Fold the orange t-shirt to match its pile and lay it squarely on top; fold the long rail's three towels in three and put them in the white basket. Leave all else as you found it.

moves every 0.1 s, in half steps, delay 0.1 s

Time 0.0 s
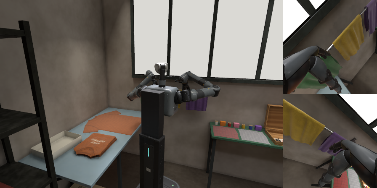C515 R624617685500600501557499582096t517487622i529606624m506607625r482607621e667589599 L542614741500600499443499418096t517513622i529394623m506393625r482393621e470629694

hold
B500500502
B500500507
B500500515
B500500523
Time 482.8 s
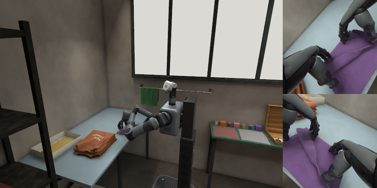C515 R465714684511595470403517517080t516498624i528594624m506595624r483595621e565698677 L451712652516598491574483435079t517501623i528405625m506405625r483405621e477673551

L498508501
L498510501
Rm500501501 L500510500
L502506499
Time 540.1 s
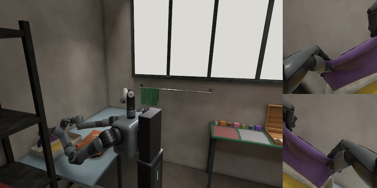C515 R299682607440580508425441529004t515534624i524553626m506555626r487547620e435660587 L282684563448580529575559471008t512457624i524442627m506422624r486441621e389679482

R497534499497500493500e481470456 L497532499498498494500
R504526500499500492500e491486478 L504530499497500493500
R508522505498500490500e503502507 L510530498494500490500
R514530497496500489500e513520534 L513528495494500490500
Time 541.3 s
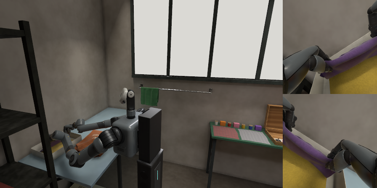C515 R308701604458591501414460533004t515533624i524553625m506555625r487547620e438663592 L291702560466592521586539467008t512457624i524442627m506422624r486441621e391682479

R524518491496500489500 L524518491496500491500
R524516491496500491500 L522516491496500491500
R521512494497500493500 L521514492495500491500
R518510495497500493500 L517510494495500493500
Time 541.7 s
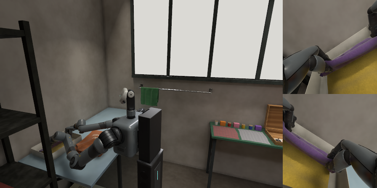C515 R313705602465594498412467534004t515533624i524552625m506555625r487547620e441667596 L296706558473594519588532466008t512457624i524442627m506422624r486441621e392684477

R514508497 L511508496498500494500
L506504498
R502500499501500497500 L502500499
hold
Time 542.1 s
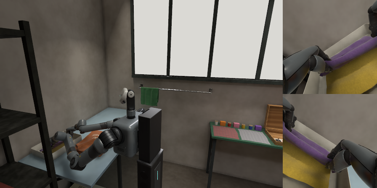C515 R315706601467594497411470535004t515533624i524552625m506555625r487547620e443668598 L299708557475595517589529466008t512457624i524443627m506422624r486441621e393685476

hold
R504502499501498502500 L504502499501500502500
R506506498 L506504498501500504500
R506508500501500504500 L506504498501502504500
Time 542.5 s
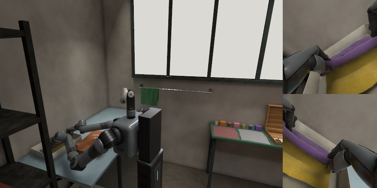C515 R316707601467594498411470534004t515533624i524552625m506554625r487547620e443668598 L299708557475595517589530466008t512457624i524443627m506422624r486441621e393686476

R506504500 L506502498501502504500m500501500
Rt503520493i499491496m500495497r500503501 Lt507483494i499515495m500504501r500499500
R502498499499500498500t502512497i500498498m500498498r499506501 L504498499t506496498i500506497m500513501r500500501
R503494501t502500499i501509499m500507499r499511501 L502494499497500499500t505512499i501493499r500495500
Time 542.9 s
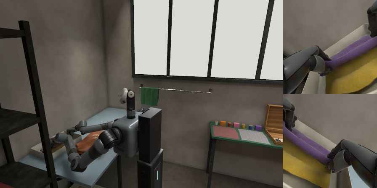C515 R317707601466594498411468534004t515533624i524553625m506555625r487548620e445670599 L300709557473594519588532466008t512458624i524443627m506424624r486441621e395687474

R504492499499500496500t502504499i500503499m500501499r499508500 L502492499497500497500t505506499i500496499m500515500r500501500
R504494499t502498499i501507499m500505499r499509500 L504492499499500496500t505511498i501489498m500504499r500496500
R502492499499498498500t501499499i500503499m500502499 L504494499t502503500i500497498m500504500r500501500
R502494499499500496500t501493499i501509499m500509500r499509500 L502494499499500498500t500506500i500495499m500496500r500495500
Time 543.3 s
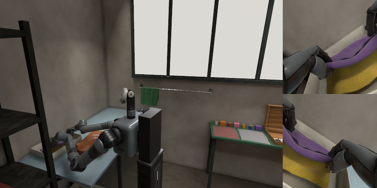C515 R317706600468595497411470534011t517533624i525561625m506561624r486559620e445670599 L300707556475595517589530465014t517468623i525437625m506438625r486438621e394686475

R502494499t500496499i500504500m500503500r500504500 L502494499499500496500
R504494499499500498500t500493500i501506500m500506500r499507500 L502494499499500496500t499508500i501493500m500491500r499490500
R504494499499500498500i500503501m500503500 L504494499t500502500i500498500m500497500r500497500
R502494499499500496500t500491501i501508501m500508501r499509500 L504492500499500498500t500506500i501494500m500493500r499494500
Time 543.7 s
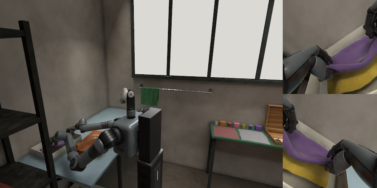C515 R318705600469595497410472534023t517527623i525567624m506567624r486566621e445669600 L301706556477596516590528465026t517474623i525432624m506432625r486432621e393686475

R502492499t499497501i500503501m500503501r500504500 L502494499499500496500t500502500i500498500m500498500r500498500
R502492499499500498500t499493500i501506500m500507500r499507500 L502494499t500508500i501493500m500493500r499493500
R502494499499500496500t500499500i500501500m500501500r500501500 L502494499499500498500t500502500i500499500m500499500r500498500
R503492497t500493500i501506500m500506500r499506500 L504492499499500496500t500507500i501494500m500494499r499494500
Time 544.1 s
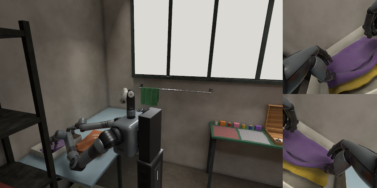C515 R318704600472596496410475535036t517520624i526573625m506573625r485574621e445668600 L302705556478596516590526465036t517479623i526427624m506427625r485427621e393685475

R504492499499500498500t500490500i501510500m500510500r499510500 L504490499t500510500i501490500m500490499r499490500
R503488501t500485500i501515500m500516500r499515500 L502488499t500515500i501485500m500485500r499485500
R502482499t500482500i502517500m500518500r498517500 L502482499t500518500i502483500m500482500r498483500
R502476499t500485500i501514500m500515500r499514500 L503474501t500516500i501485500m500485500r499485500
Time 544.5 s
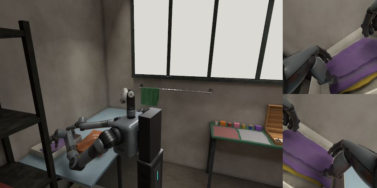C515 R319701600473596495409476535061t517509624i527586625m506586625r484586621e444667601 L302703556480597515590525465060t517491624i527415625m506415625r484414621e392685475

R503468501r499509500e501486515 L503468501t500510500i501491500
R504462500 L504462500
R504460500 L506460500
R506458500 L506460500
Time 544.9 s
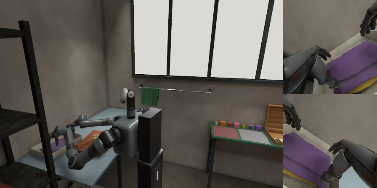C515 R320694600473596495409476535085t516496624i528597625m506598625r483597621e445665603 L303695556480597515590525465084t517504624i528403625m506403624r483403621e391683475

R506458500501500504500 L506458500501500502500
R508460499 L506458500501500504500e493490492
R509460501501502504500 L506458500502502506500
R508458499501502504500 L508460499
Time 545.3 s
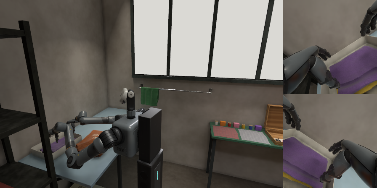C515 R321685600471596496410474535085t516496624i528597625m506598625r483597621e445663606 L304686556478596516590527465084t517504624i528403625m506403624r483402621e389681475

R510460498501500504500 L509460501501500504500
R508462499501500504500 L507462502501500504500
R507468502 L506466500501502504500
R506474500501500502500 L506474500
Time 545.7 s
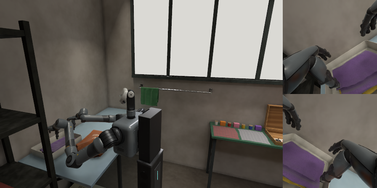C515 R323676600468595498411471535085t516496624i528597625m506598625r483597621e447662608 L306677556475595518589530464084t517504624i528403625m506403624r483402621e388679474

R506480498501500502500 L504482500
R503490501 L502490499
L500496500
hold
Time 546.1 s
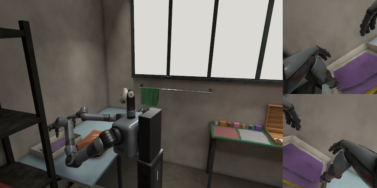C515 R324673600467594498411470535085t516496624i528597625m506598625r483597621e447661609 L306674556474595518588531464084t517504624i528403625m506403624r483402621e387678475

hold
hold
B499500495
B498500487
B497500476
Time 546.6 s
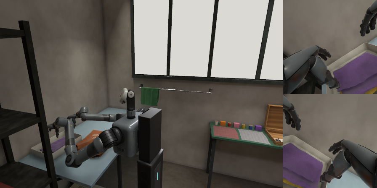C515 R324673601467594498412470536085t516496624i528597625m506598625r483597621e447661609 L307674557475595518588530463084t517504624i528403625m506403624r483402621e387678475

R503498503 L503498503 B496500467
B495500458
R503500503 L501498504 B494500450
B493500444
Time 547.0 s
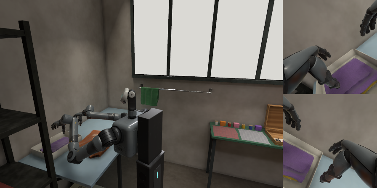C515 R337673618467594502416470545085t516496624i528597625m506598625r483597621e458661612 L315674576477595521583530454084t517504624i528403625m506403624r483402621e386678484

R503498501 L503500501 B491500438
B491501432
B491501427
L501498502 B490501424
